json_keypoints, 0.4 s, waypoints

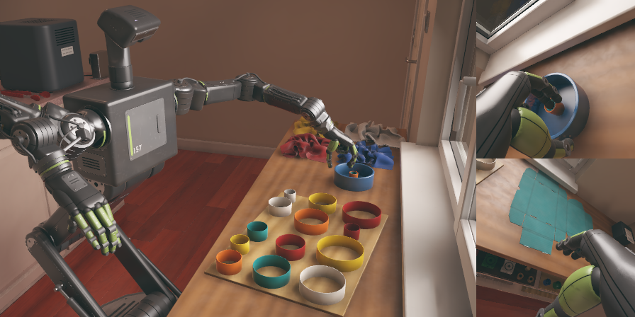R 300 -411 236, 0 0 -100, 100 0 0, 96, tips 15 -12 123, 21 106 124, 4 106 125, -13 107 122, -28 104 102. L 509 508 91, 0 1 -100, -83 -56 0, 52, tips 15 -13 124, 24 -80 125, 6 -80 125, -10 -41 64, -21 -39 57. Base. Camera 949 -957 728, -46 80 -38, 87 50 -1
{"right": {"points": [299.7, -410.7, 356.1, 241.6, -410.7, 236.2, 357.6, -410.7, 236.1], "thumb": [14.9, -12.0, 123.1], "index": [21.1, 105.6, 124.2], "middle": [3.9, 106.3, 125.3], "ring": [-12.5, 106.7, 121.6], "little": [-28.2, 104.3, 102.2]}, "left": {"points": [509.0, 506.1, 211.2, 478.6, 487.3, 91.1, 538.4, 527.9, 91.4], "thumb": [14.9, -13.1, 124.4], "index": [24.0, -80.4, 125.1], "middle": [6.4, -80.5, 125.1], "ring": [-10.1, -40.8, 64.2], "little": [-21.4, -38.9, 57.4]}, "base": [0.0, 0.0, 0.000]}

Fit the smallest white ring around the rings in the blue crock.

{"right": {"points": [299.7, -411.1, 356.0, 241.6, -411.0, 236.1, 357.6, -411.0, 236.0]}, "left": {"points": [431.1, 366.8, 210.8, 405.2, 340.5, 91.0, 455.4, 392.9, 90.6], "thumb": [15.0, -12.6, 124.3], "index": [24.0, -80.9, 125.2], "middle": [6.4, -80.5, 125.0], "ring": [-9.8, -40.6, 65.7], "little": [-20.7, -38.5, 59.1]}, "base": [-0.1, 0.0, 0.000]}
